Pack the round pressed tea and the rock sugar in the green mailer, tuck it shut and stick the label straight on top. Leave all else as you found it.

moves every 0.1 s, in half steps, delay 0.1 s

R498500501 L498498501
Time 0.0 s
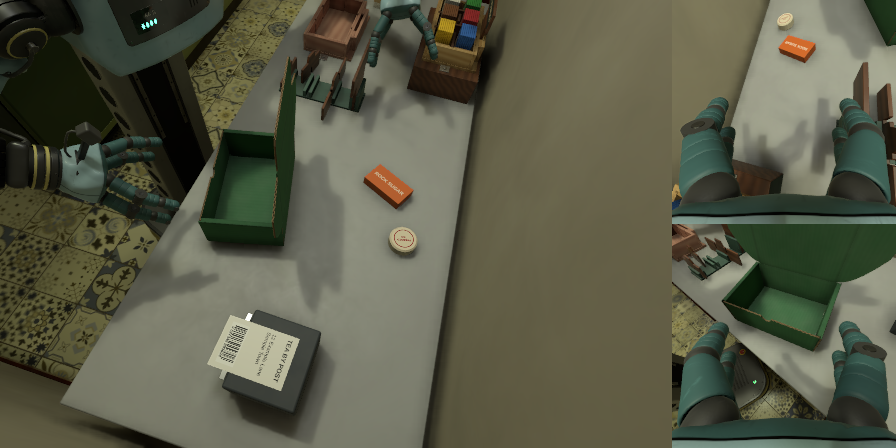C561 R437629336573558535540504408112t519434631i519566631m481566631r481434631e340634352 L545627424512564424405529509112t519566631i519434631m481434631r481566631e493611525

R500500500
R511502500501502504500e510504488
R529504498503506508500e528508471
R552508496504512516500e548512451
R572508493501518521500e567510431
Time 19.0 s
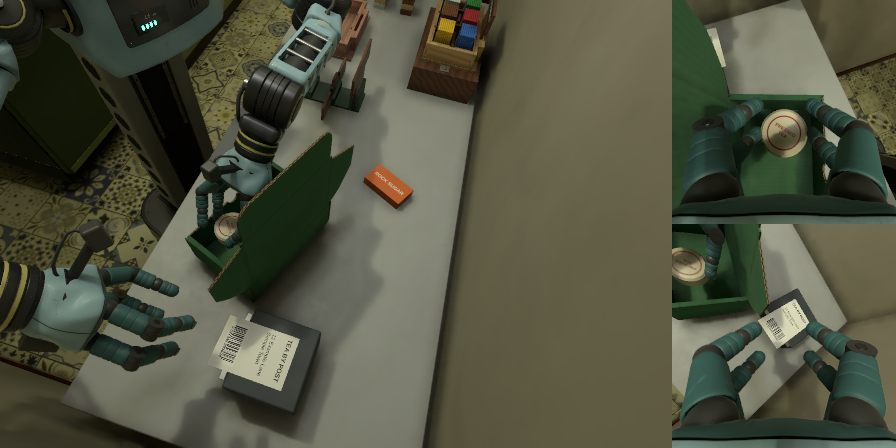C561 R460612275566574510556460427045t519469631i519531631m481531631r481470631e374611313 L466636318463578449419500559042t519529631i519471631m481468631r481532631e500605421

L509572497m500537487r500463486
L509568497500500500500m500537486
L508562499m500538486r500462486
L504550501
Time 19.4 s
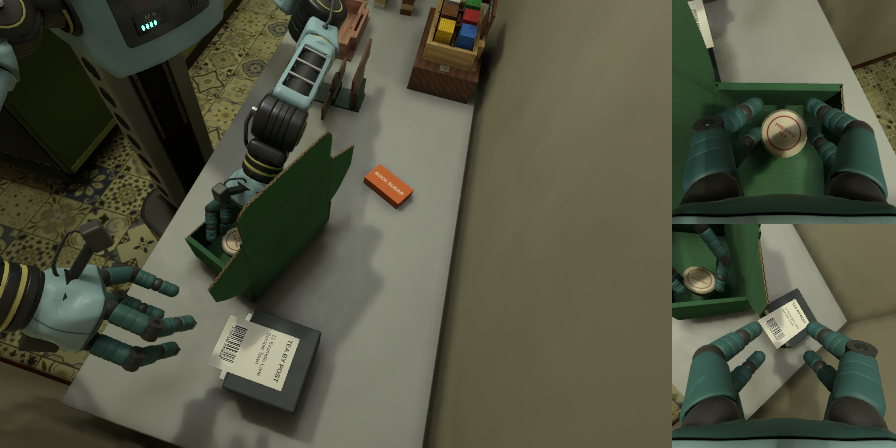C561 R460612275566574510556460427045t519469631i519531631m481531631r481470631e374611313 L468648317463578449419500559042t519529631i519471631m481468631r481532631e498609421

L503540501r500461485
L501526502m500539485
L501516502
L499508503m500540485r500460485
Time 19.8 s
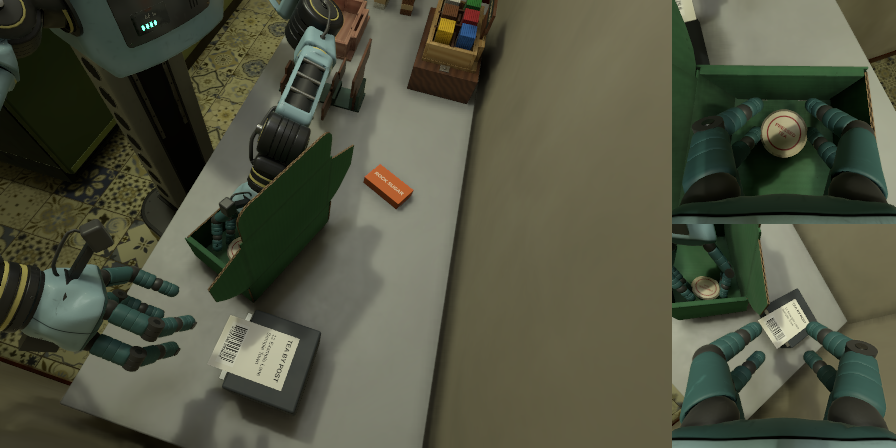C561 R460612275566574510556460427045t519469631i519531631m481531631r481470631e374611313 L468654316463578449419500559042t519529631i519471631m481468631r481532631e497611421

Lm500540484r500460484
hold
Lm500541484r500459484
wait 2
Lt500511500i500489500m500531489r500468489
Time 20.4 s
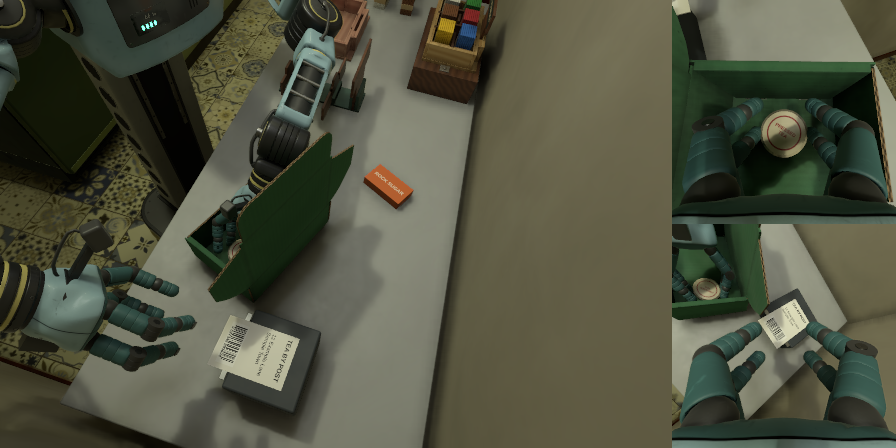C561 R460612275566574510556460427045t519469631i519531631m481531631r481470631e374611313 L468655316463578449419500559042t519529631i519471631m481468631r481532631e497612421

Lm500530490r500469490
Lm500529491r500471491
Lm500527491r500472491
Lm500526492r500473492
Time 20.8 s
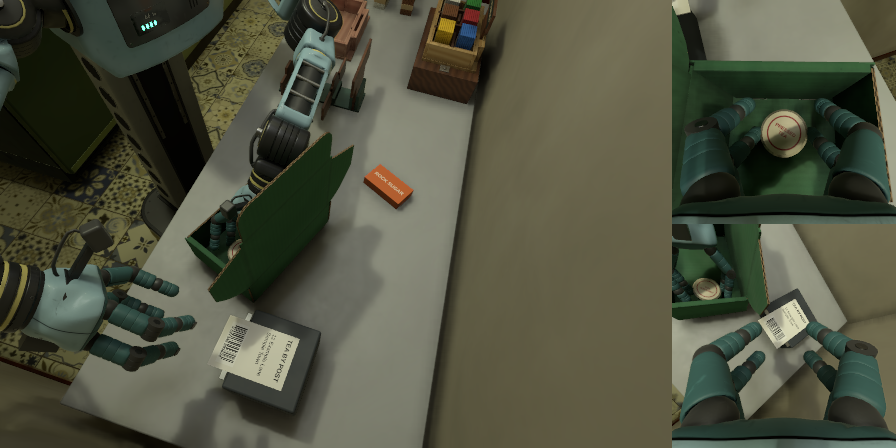C561 R460612275566574510556460427045t519469631i519531631m481531631r481470631e374611313 L468655316463578449419500559063t519540631i519461631m481468631r481533631e497612421

Lm500525492r500475492
Lm500523493r500476493
Lm500522494r500477493
Lm500521494r500479494
Lm500519495r500480495
Lm500518495r500482495
Lm500517496r500483496
Lm500516497r500484496
Lm500514497r500486497
Lm500513498r500487497
Lm500511498r500488498
Lm500510499r500490498
Lm500509499r500491499
Lm500507499r500492499
Lm500506499r500494499
Lm500505500r500495500
Lm500504500r500496500
Lm500503500r500497500
Lm500502500r500498500
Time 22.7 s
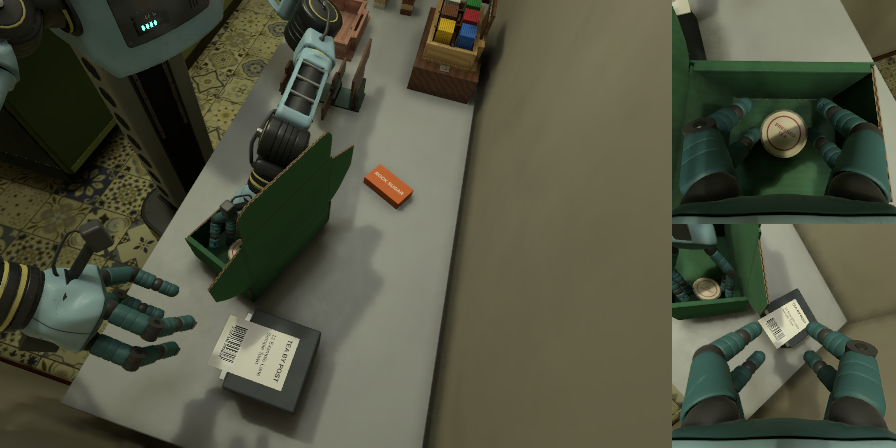C561 R460612275566574510556460427045t519469631i519531631m481531631r481470631e374611313 L468655316463578449419500559064t519540631i519460631m481466631r481534631e497612421

Lm500501500r500499500
Lm500499500r500501500
Lm500498500r500502500
Lm500498500r500503500
Lm500496500r500504500
Lm500496500r500504500
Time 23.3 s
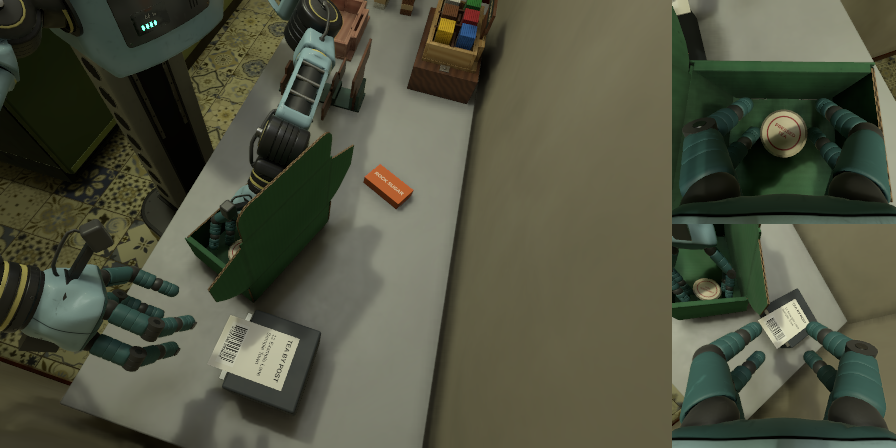C561 R460612275566574510556460427045t519469631i519531631m481531631r481470631e374611313 L468655316463578449419500559064t519540631i519460631m481463631r481537631e497612421

hold
Lm500498500r500502500
L499492504
L499482504
L498462505m500499500e501492497
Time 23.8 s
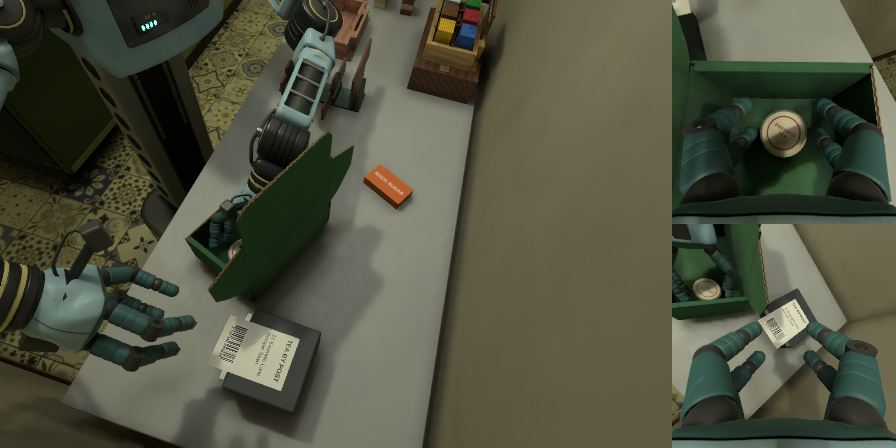C561 R460612275566574510556460427045t519469631i519531631m481531631r481470631e374611313 L468654316463578449419500559064t519540631i519460631m481460631r481540631e497611421

L494438506
L492418513
L491406522500498500500
L494410536500494500500
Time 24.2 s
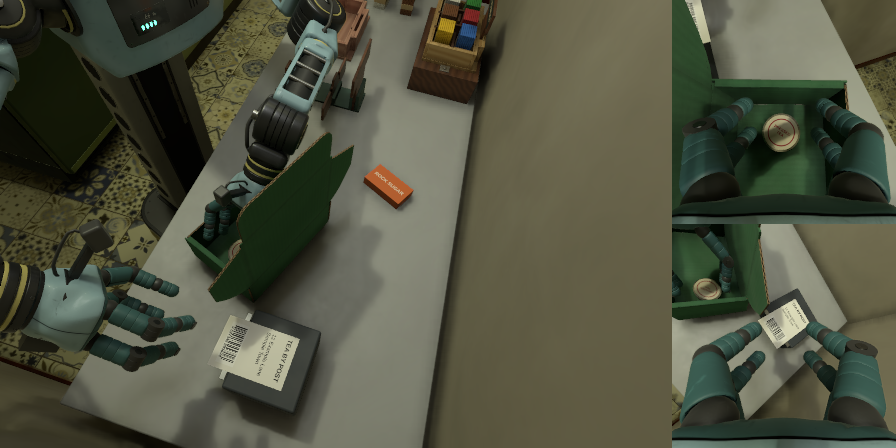C561 R460612275566574510556460427045t519469631i519531631m481531631r481470631e374611313 L467643318463578449419500559064t519540631i519460631m481460631r481540631e499608422

L499418551500490500500
L508434569500484500500
L517450588500480500500
L525470604501474502500
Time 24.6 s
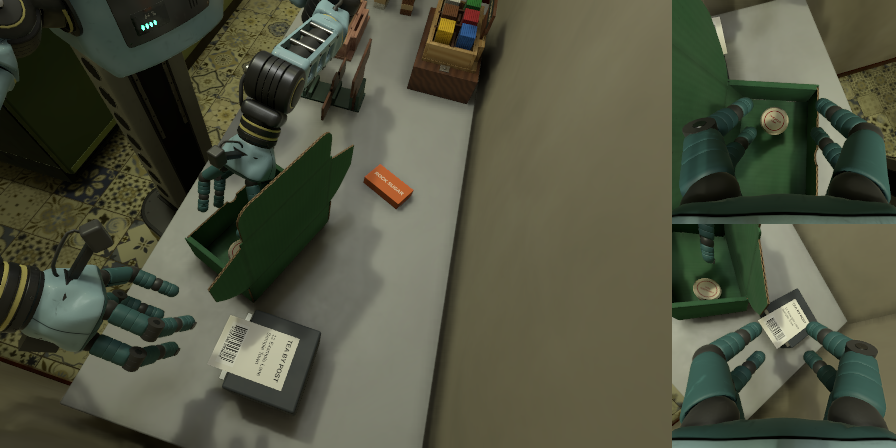C561 R460612275566574510556460427045t519469631i519531631m481531631r481470631e374611313 L468631327468578446415501552064t519540631i519460631m481460631r481540631e508605429

L534486617501470502500
L543498625501466502500
L549506623503464501500
L555508616503462501500
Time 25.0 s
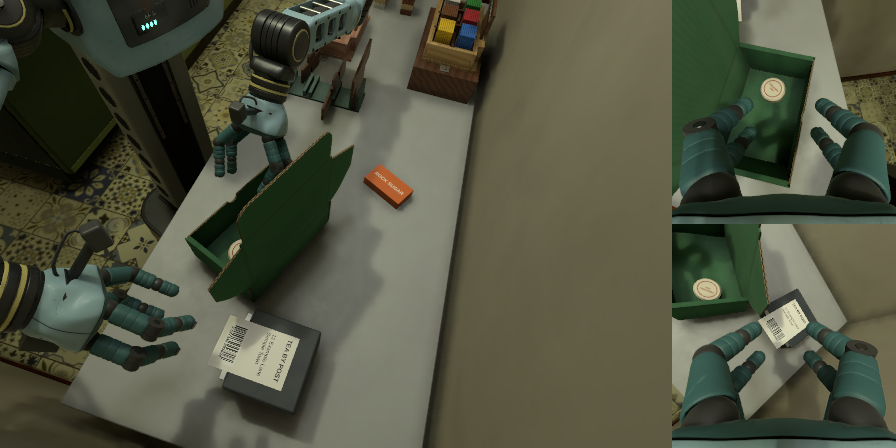C561 R460612275566574510556460427045t519469631i519531631m481531631r481470631e374611313 L475630345477577441407500536064t519540631i519460631m481460631r481540631e517606446

L560510606503460501500
L564510594503456501500e520510597
R499498503 L570510583502454499500
L574510575502454499500
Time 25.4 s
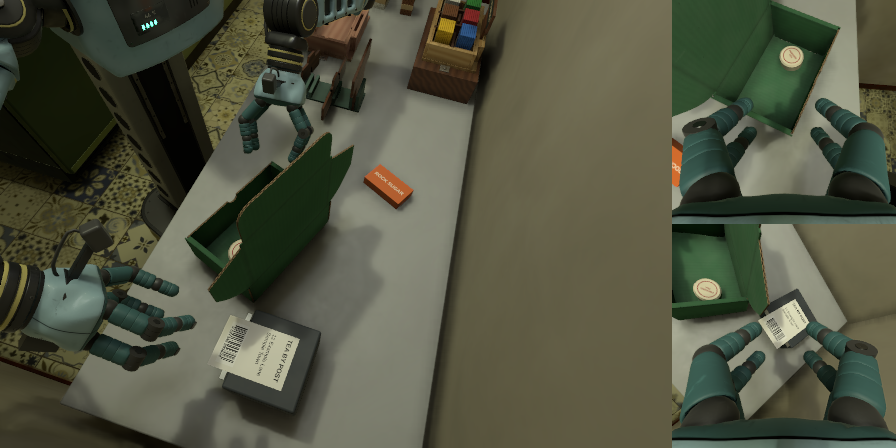C561 R460612275566574510556460427045t519469631i519531631m481531631r481470631e374611313 L485631360491578438401500514064t519540631i519460631m481460631r481540631e521607462

L578510568502452499500
L578510563503452501500
L579510561502452499500
L580510556502452499500
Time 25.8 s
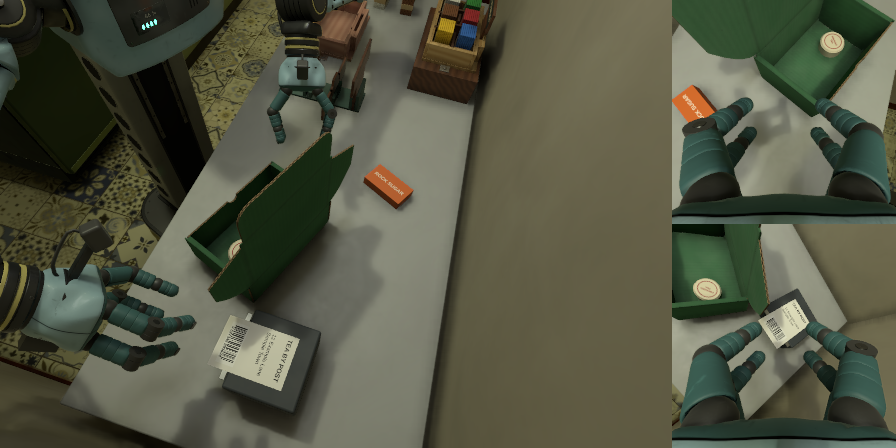C561 R460612275566574510556460427045t519469631i519531631m481531631r481470631e374611313 L498633370507578438401500488064t519540631i519460631m481460631r481540631e522607473

L582510549500450500500
L584510538500450500500
L585510522500450500500
L587508505502452499500
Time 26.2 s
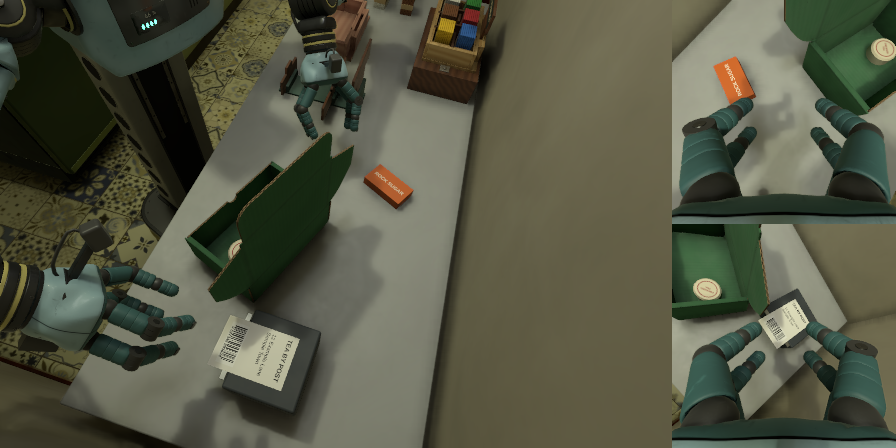C561 R460612275566574510556460427045t519469631i519531631m481531631r481470631e374611313 L511634377523578442408499462064t519540631i519460631m481460631r481540631e522607480

L589508487502452499500
L590508472502452499500
L588508460499454498500
L576506458499460498500
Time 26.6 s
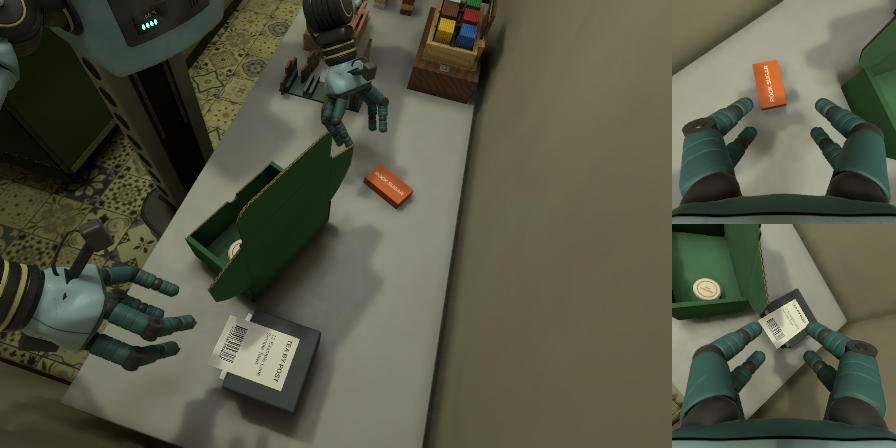C561 R460612275566574510556460427045t519469631i519531631m481531631r481470631e374611313 L526636373537579451421500439064t519540631i519460631m481460631r481540631e522607474

L557504464499470498500
L537502478499480498500
hold
L508500497
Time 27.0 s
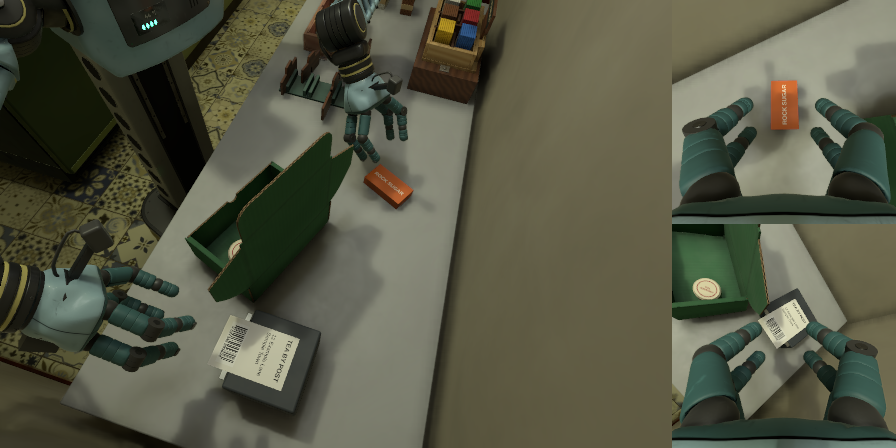C561 R460612275566574510556460427045t519469631i519531631m481531631r481470631e374611313 L534637369544579457430500429064t519540631i519460631m481460631r481540631e522608467

hold
hold
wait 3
L504508499t500504500i500496500m500496500r500504500
L508520493
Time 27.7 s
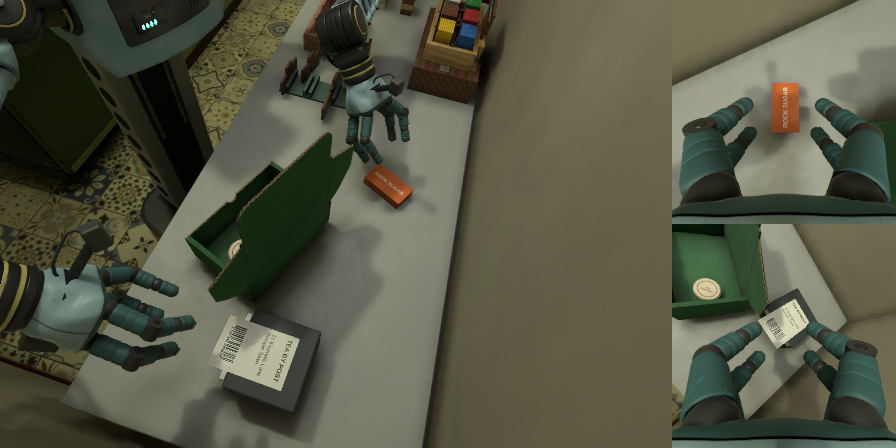C561 R460612275566574510556460427045t519469631i519531631m481531631r481470631e374611313 L534637368544579457430500428064t519540631i519460631m481460631r481540631e522608466

L517540483m500497500
L525556474500498500500t500501500
L528566471
L528568471
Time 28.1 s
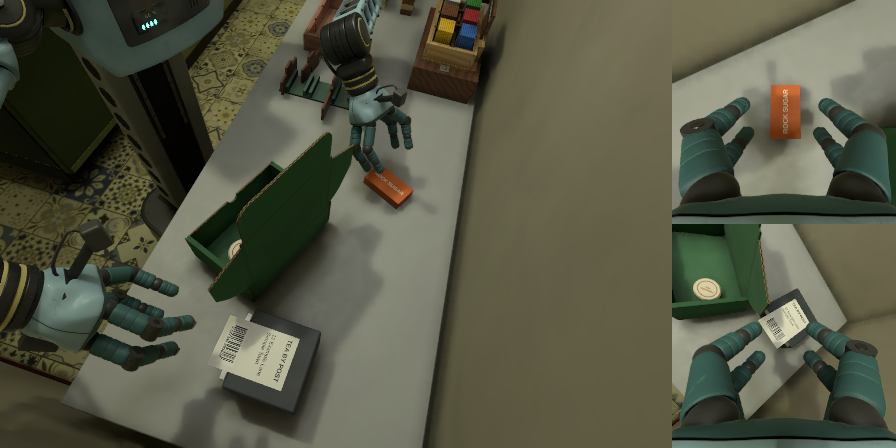C561 R460612275566574510556460427045t519469631i519531631m481531631r481470631e374611313 L537643365544579457431500428071t519544631i519457631m481456631r481543631e521610464

L523560477
L521552482
L515540488
L510526492
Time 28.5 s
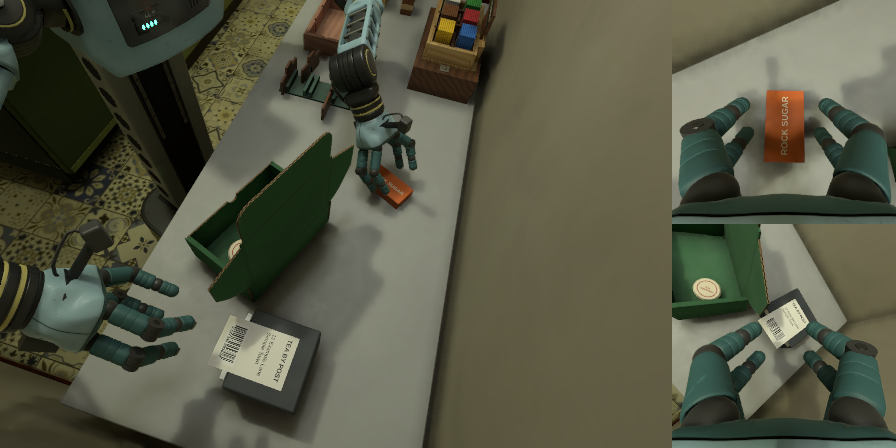C561 R460612275566574510556460427045t519469631i519531631m481531631r481470631e374611313 L541653361545579458431500428071t519544631i519456631m481456631r481543631e519613461

L505514496
hold
hold
hold
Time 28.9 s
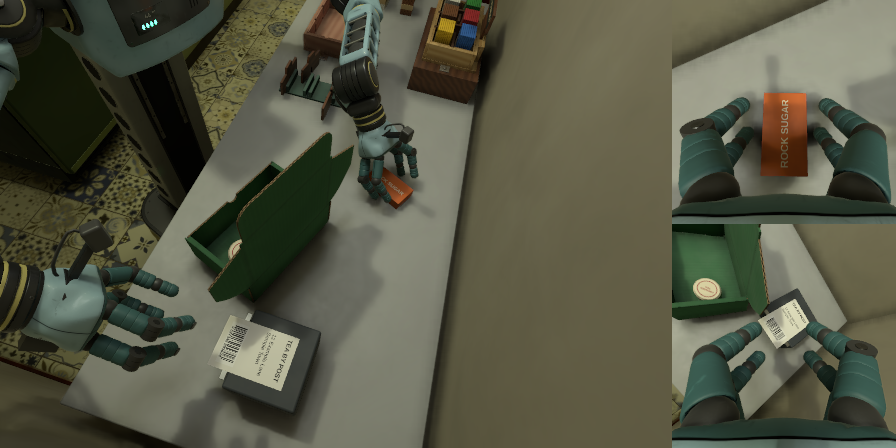C561 R460612275566574510556460427045t519469631i519531631m481531631r481470631e374611313 L542656360545579458431500428071t519544631i519456631m481456631r481543631e519614460

hold
Lt500488500i500511500m500512500r500488500
hold
Lt500488500i500511500m500512500r500488500
Lt500499500i500502500m500502500r500498500
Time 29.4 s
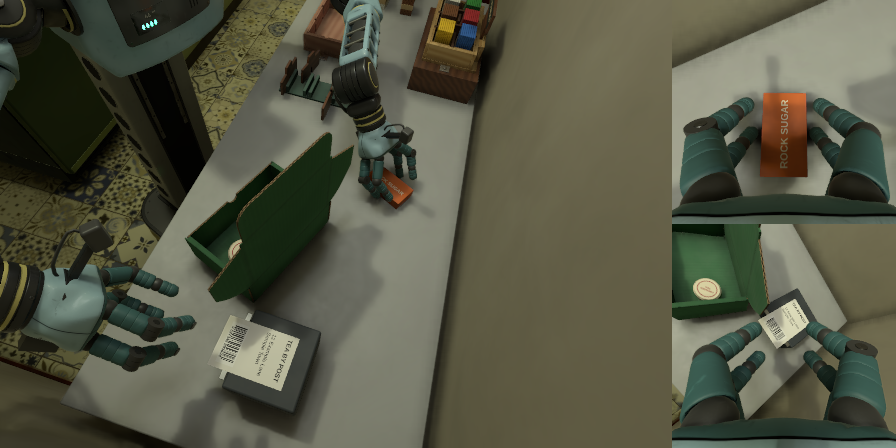C561 R460612275566574510556460427045t519469631i519531631m481531631r481470631e374611313 L542656360545579458431500428052t519534631i519465631m481466631r481534631e519614460

Lt500496499i500506499m500506499r500493499
Lt500494499i500511498m500511498r500488498
Lt500492498i500512497m500513497r500486497
Lt500495499i500509498
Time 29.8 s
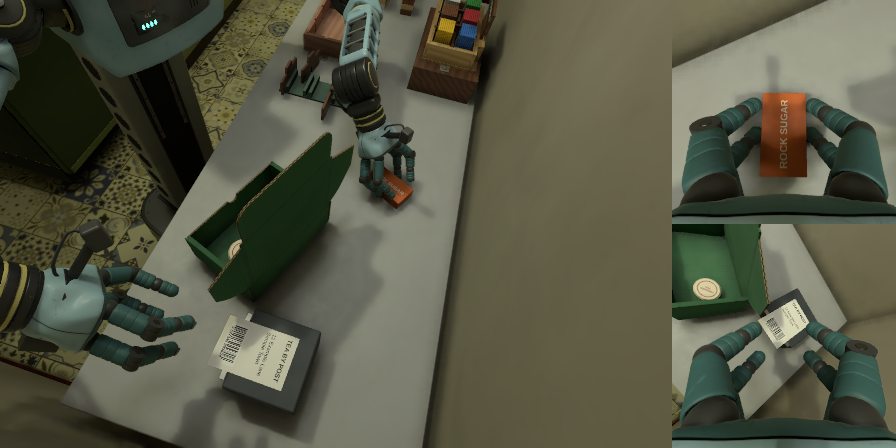C561 R460612275566574510556460427045t519469631i519531631m481531631r481470631e374611313 L542656360545579458431500428038t519527630i519473630m481468631r481532631e519614460

Li500504499
Lm500512498r500488498
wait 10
L499494503
L499486503
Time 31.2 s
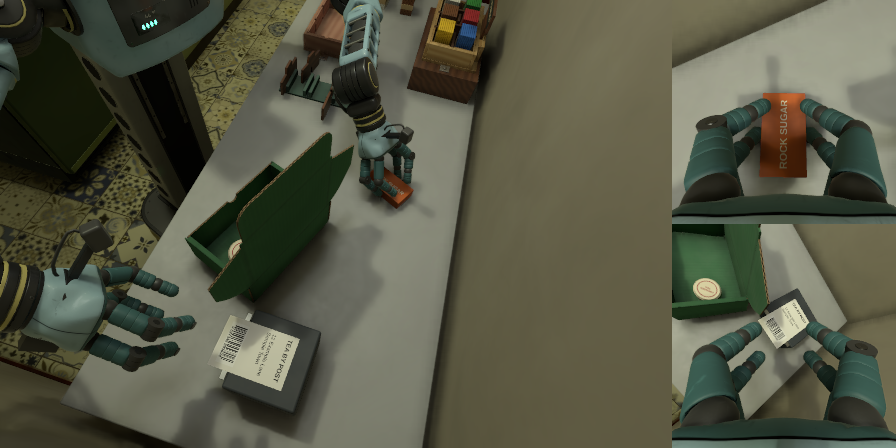C561 R460612275566574510556460427045t519469631i519531631m481531631r481470631e374611313 L542656360545579458431500428029t519524629i519479629m481468631r481531631e519614460

L497468503
L496448506
L489432510
L479424518500498500500
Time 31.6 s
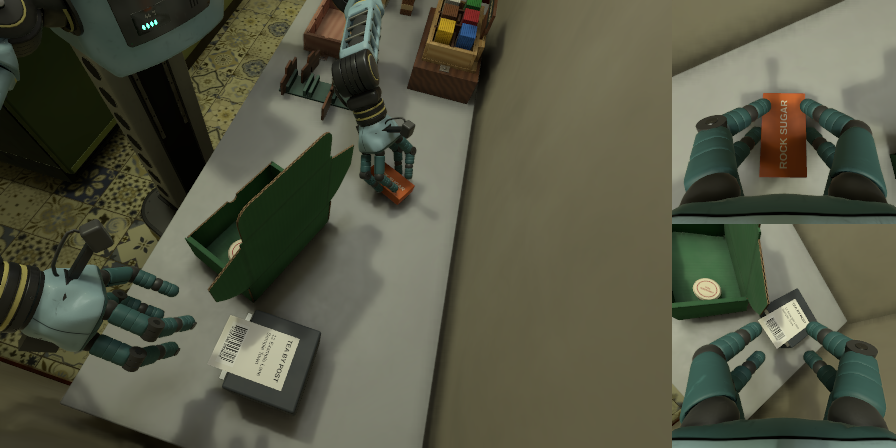C561 R460612275566574510556460427045t519469631i519531631m481531631r481470631e374611313 L541649360545579457431500428029t519524629i519479629m481468631r481531631e520612460

L464424530
L449430542
L434438552500498500500
L417448560
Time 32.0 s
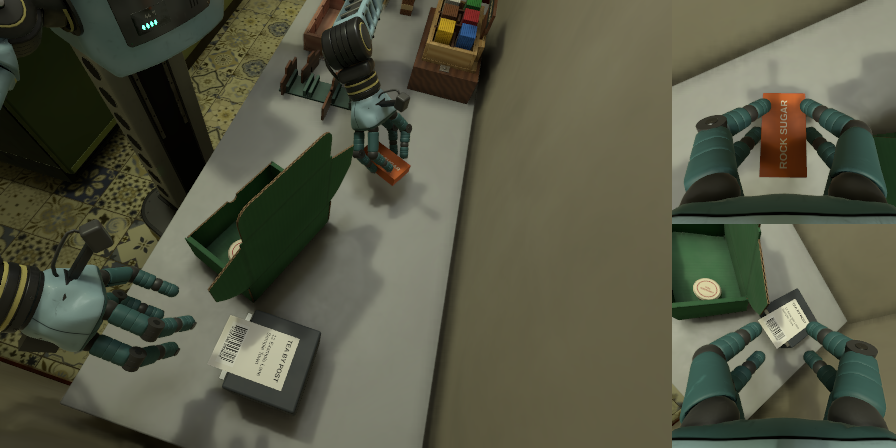C561 R460612275566574510556460427045t519469631i519531631m481531631r481470631e374611313 L534638366545578458431500427029t519524629i519479629m481468631r481531631e521608464

L407460559
L403468548501498502500
L403476527501496502500
L404484501
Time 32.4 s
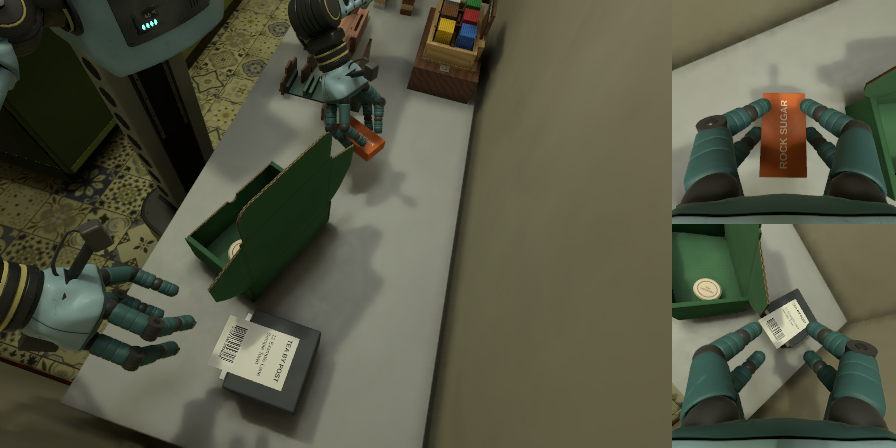C561 R460612275566574510556460427045t519469631i519531631m481531631r481470631e374611313 L520632373546578458432500427029t519524629i519479629m481468631r481531631e522607465

L409490471
L413494442e484482402
L417498417e476472387
L420500401e466456378
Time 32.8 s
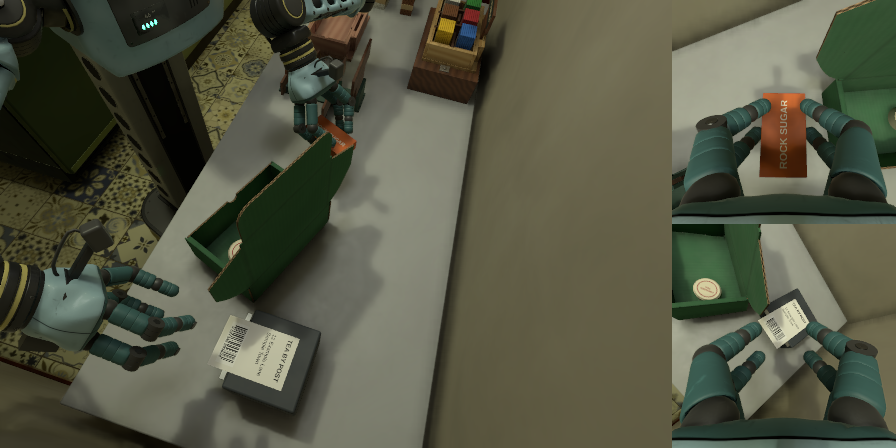C561 R460612275566574510556460427045t519469631i519531631m481531631r481470631e374611313 L506631365546579459433500426029t519524629i519479629m481468631r481531631e520606451

L423502392e453462377
L423502387
L425502387498500501500
L428502390
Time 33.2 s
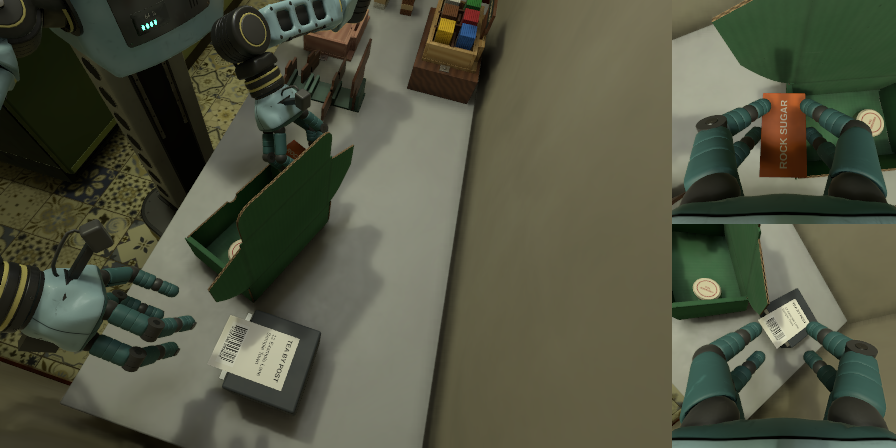C561 R460612275566574510556460427045t519469631i519531631m481531631r481470631e374611313 L494632347546579460433501425029t519524629i519479629m481468631r481531631e511601432

L438500405
L451500430497500499500
L469498456
L484498478
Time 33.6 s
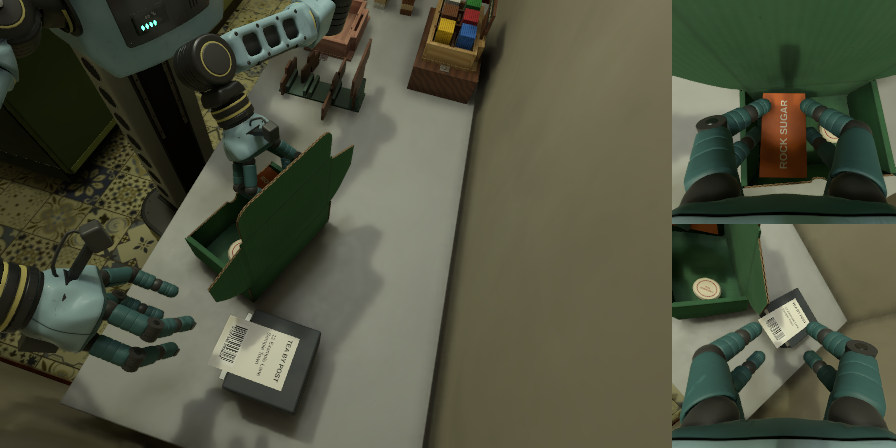C561 R460612275566574510556460427045t519469631i519531631m481531631r481470631e374611313 L485632334547579460434501425029t519524629i519479629m481468631r481531631e501599420

hold
hold
hold
hold
L499506503
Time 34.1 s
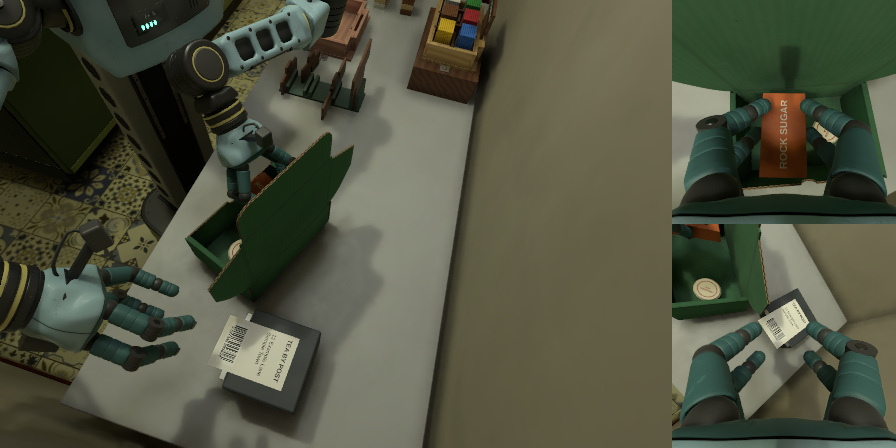C561 R460612275566574510556460427045t519469631i519531631m481531631r481470631e374611313 L485632333546579459434500425029t519524629i519479629m481468631r481531631e500598419

L501518502
L501538502
L503556501
L503568501
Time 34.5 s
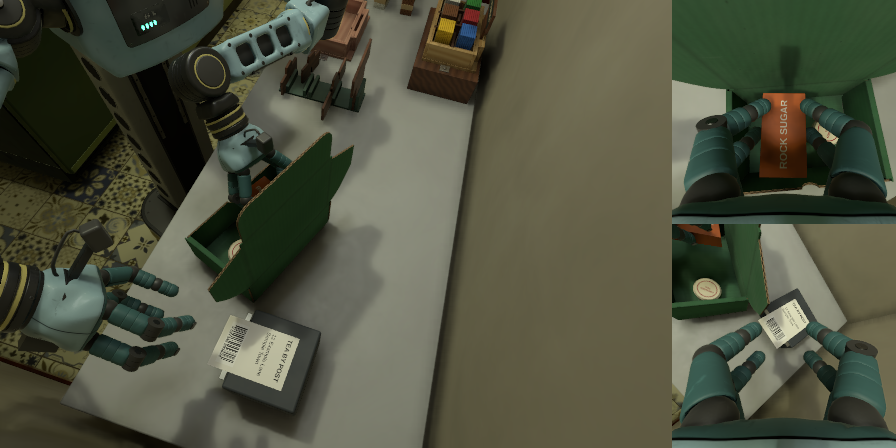C561 R460612275566574510556460427045t519469631i519531631m481531631r481470631e374611313 L485638333546578459434500425029t519524629i519479629m481468631r481531631e500601420

L502574499
L503570501
L500562500
L501550502
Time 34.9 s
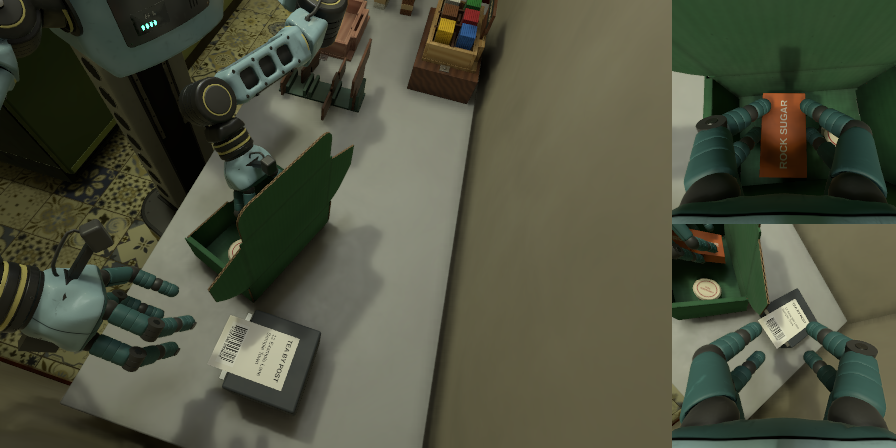C561 R460612275566574510556460427045t519469631i519531631m481531631r481470631e374611313 L485649332546578459434500425029t519524629i519479629m481468631r481531631e499605420

L501540502
L501526502
L501516502
hold
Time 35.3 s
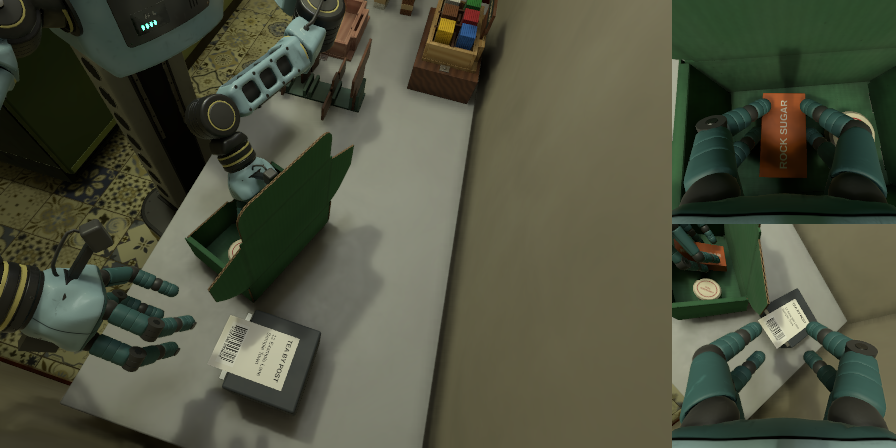C561 R460612275566574510556460427045t519469631i519531631m481531631r481470631e374611313 L485655332546579459434500425029t519524629i519479629m481468631r481531631e499607421

hold
L499500504
hold
hold
hold
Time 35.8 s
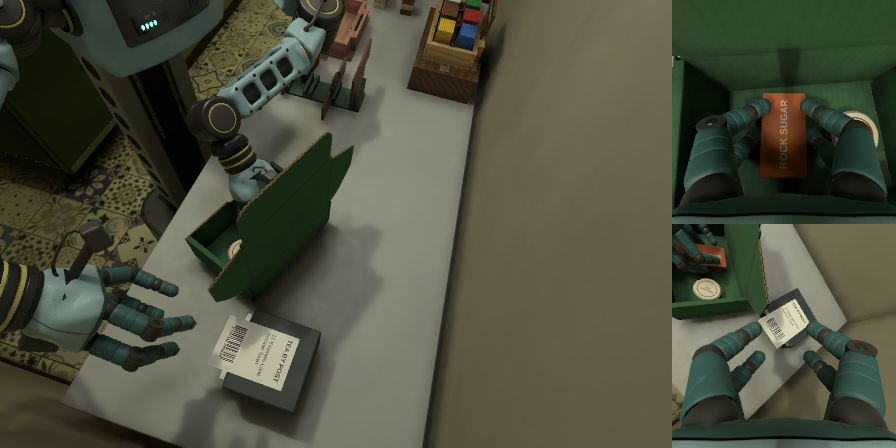C561 R460612275566574510556460427045t519469631i519531631m481531631r481470631e374611313 L485655332546579459434500425029t519524629i519479629m481468631r481531631e499608421

R499498503
R496500501 Lt500503501i500496501m500508499r500493499
Lt500510501i500489502m500499500r500501500
L499496503t500513501i500484502m500494500r500506500
R499498503 L499486503t500511501i500486501m500494500r500507500
L499470503m500495500
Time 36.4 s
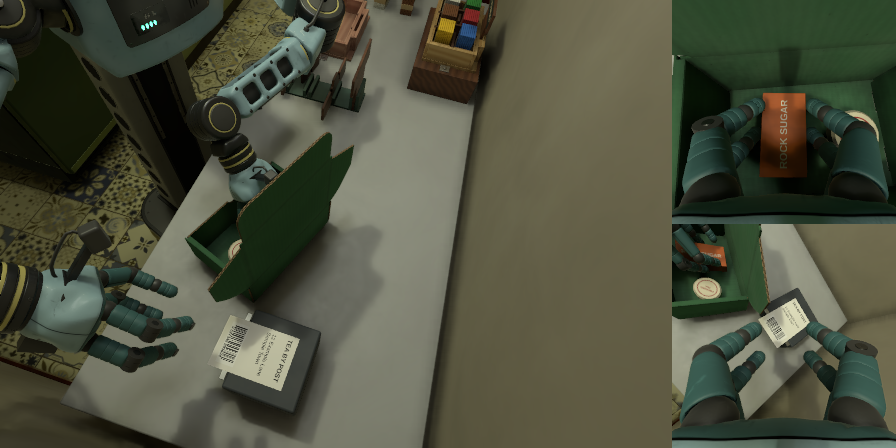C561 R459612275566574510556460427045t519469631i519531631m481531631r481470631e374611313 L485655332546579459434500425051t519535631i519468631m481465631r481535631e499607421

L497442503i500496500r500503500e501486496
L496418506m500499500r500501500e505474496
L498404511500502500500
L504402518501506497500
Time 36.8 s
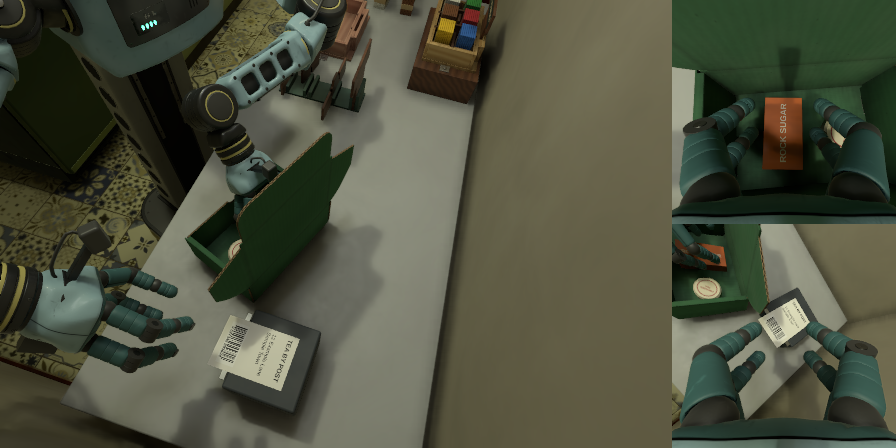C561 R459612275566574510556460427045t519469631i519531631m481531631r481470631e374611313 L485646332546579459433500425060t519538631i519462631m481462631r481538631e500604420

L510412528502514495500
L518424538504522492500
L527442552504532488500
L535456562505538485500
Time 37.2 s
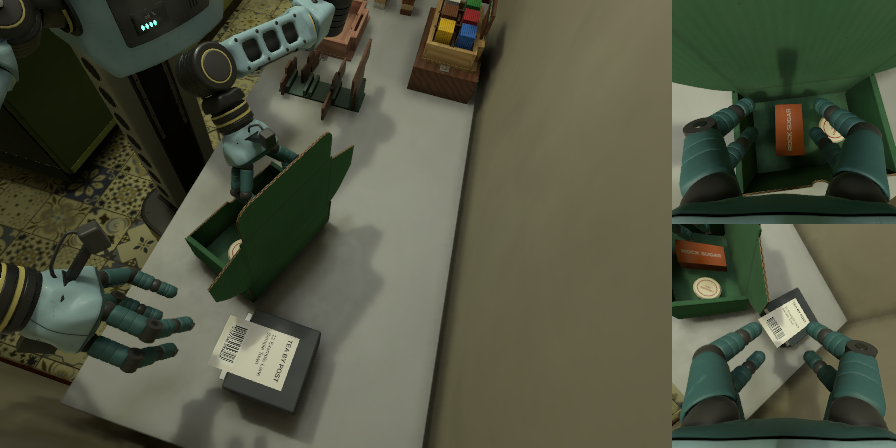C561 R459612275566574510556460427045t519469631i519531631m481531631r481470631e374611313 L487632336545578456428503431060t519538631i519462631m481462631r481538631e506598425

L540466569505544483500
L542470570507546485500
L543472572507546483500
L543472572507546483500
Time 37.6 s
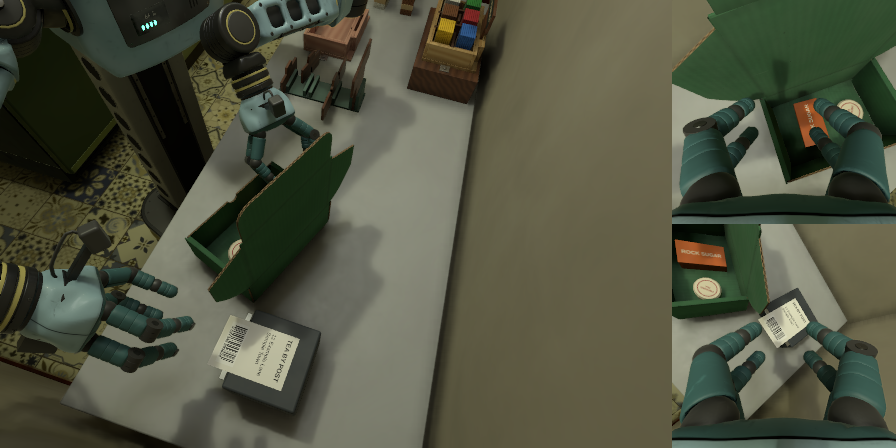C561 R459612275566574510556460427045t519469631i519531631m481531631r481470631e374611313 L493626346540575448414511450060t519538631i519462631m481462631r481538631e516595439

L542472570507546483500
L544472567507546485500
L549472559507546485500
L554474549507546485500
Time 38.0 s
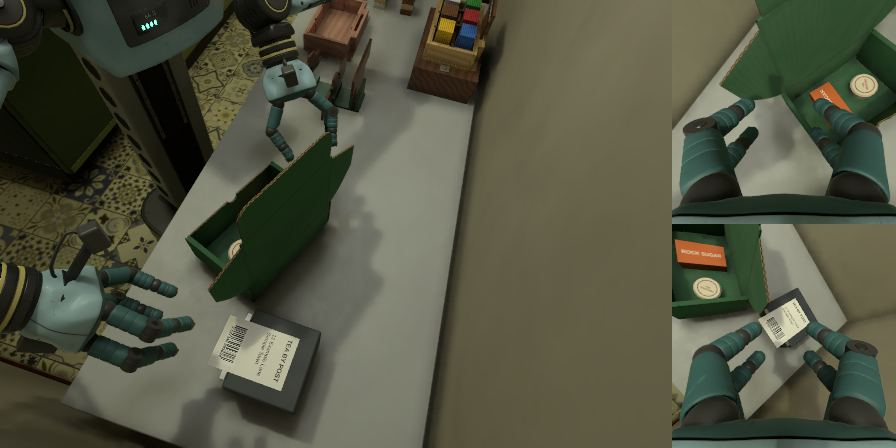C561 R459612275566574510556460427045t519469631i519531631m481531631r481470631e374611313 L500622357533574441406521474060t519538631i519462631m481462631r481538631e523593455

L560474536507546483500
L565472526507548483500
L569470515507548483500
L572470510505546483500
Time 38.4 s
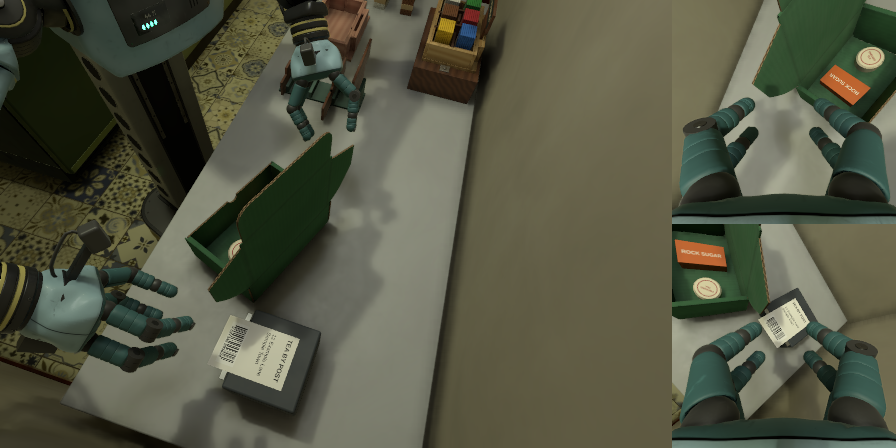C561 R459612275566574510556460427045t519469631i519531631m481531631r481470631e374611313 L509618362523574437405530500060t519538631i519462631m481462631r481538631e524591468

L572470506505544483500
L567472503503542486500
L555478504502534489500
L539484503501526491500
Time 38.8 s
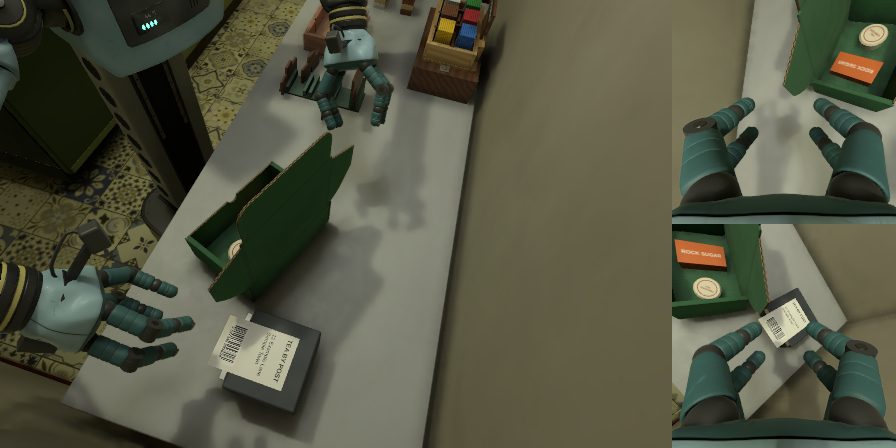C561 R459612275566574510556460427045t519469631i519531631m481531631r481470631e374611313 L520614362513574434410537524060t519538631i519462631m481462631r481538631e525589473

hold
hold
L503498503
hold
